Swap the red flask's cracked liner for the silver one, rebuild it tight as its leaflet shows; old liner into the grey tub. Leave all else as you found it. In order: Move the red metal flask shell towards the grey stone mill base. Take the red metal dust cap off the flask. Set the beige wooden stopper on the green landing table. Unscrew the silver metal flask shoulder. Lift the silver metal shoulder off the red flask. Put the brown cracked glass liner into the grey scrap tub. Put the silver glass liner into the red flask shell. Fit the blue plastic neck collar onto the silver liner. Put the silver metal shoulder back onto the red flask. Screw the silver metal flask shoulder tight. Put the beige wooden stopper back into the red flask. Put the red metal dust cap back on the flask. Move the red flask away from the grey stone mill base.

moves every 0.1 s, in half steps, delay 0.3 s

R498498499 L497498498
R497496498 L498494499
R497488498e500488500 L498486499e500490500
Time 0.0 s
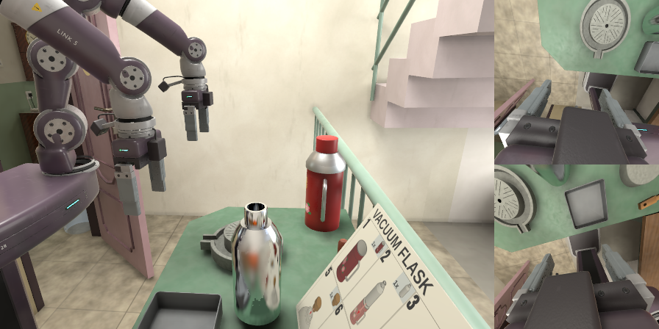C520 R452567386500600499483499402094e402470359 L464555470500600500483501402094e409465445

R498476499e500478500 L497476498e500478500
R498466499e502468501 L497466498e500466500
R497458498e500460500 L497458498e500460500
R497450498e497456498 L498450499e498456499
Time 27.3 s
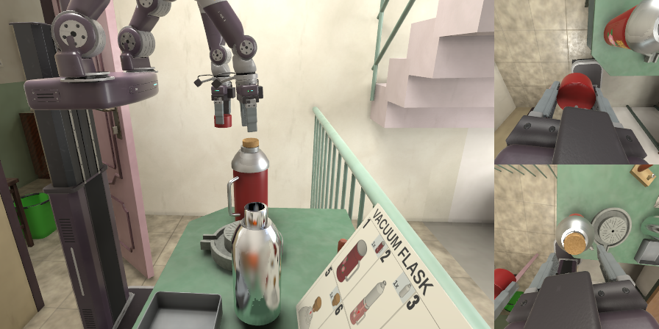C520 R502555485502600500522500403076e453445474 L478558534500600499473499404064e454435540

hold
hold
hold
R501500498 L500500500
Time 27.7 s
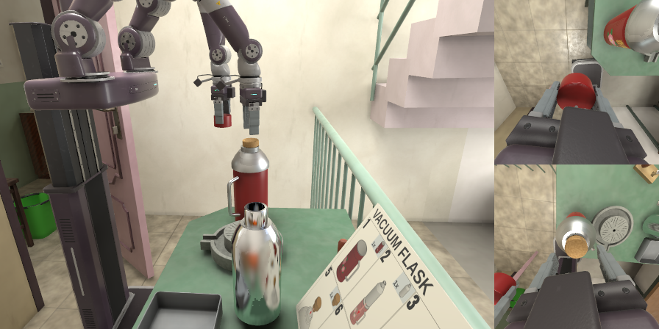C520 R503556485500600500522500402076e456448475 L477558534500600499473499404064e454435540

R501500498 L498500499
hold
hold
hold
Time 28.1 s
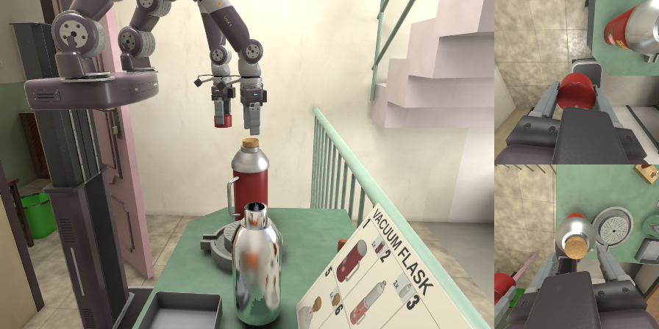C520 R503557485500600500522500402076e456448475 L477558534500600499473499404064e454435540

R497520500
R496540502
R494546501 L500498500
R494540501
R494524501
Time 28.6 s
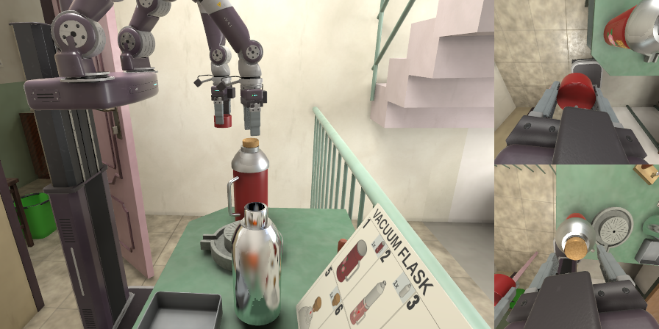C520 R503558485500600500522500402076e457450475 L477558533500600499473499404064e454435540

hold
hold
hold
hold
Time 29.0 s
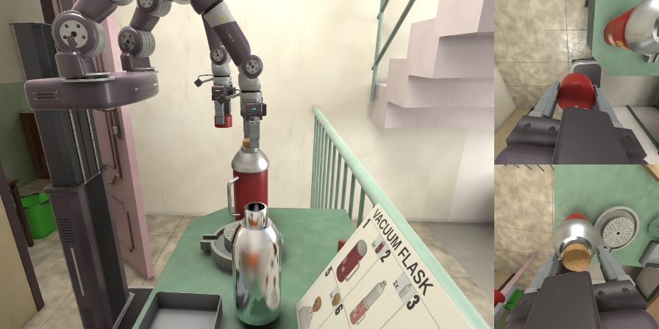C520 R503567485500600500522500402076e459456476 L478558533500600499473499404064e454435540

R498498499500498500460
R498498499500498500460
R497498500500500500460
R497498500500500500490
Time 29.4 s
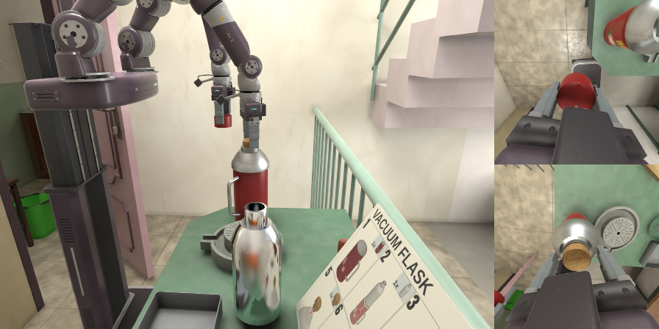C520 R503567485500600500522500402076e459456476 L477558533500600499473499404064e454435540

R498492499500500500490
R498480499500500500490
R497470500
R497464500
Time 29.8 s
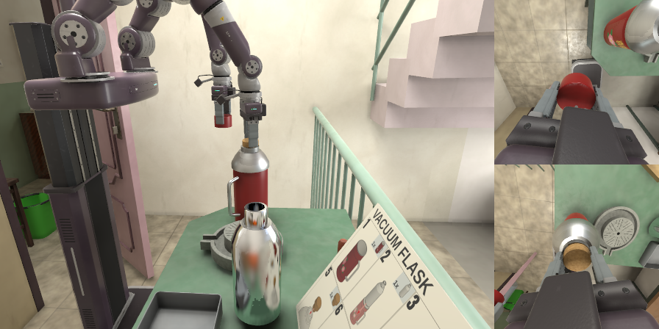C520 R503567485500600500523500403050e459456476 L477558533500600499473499404064e454435540

R497462500
R498462499
R500472500
hold
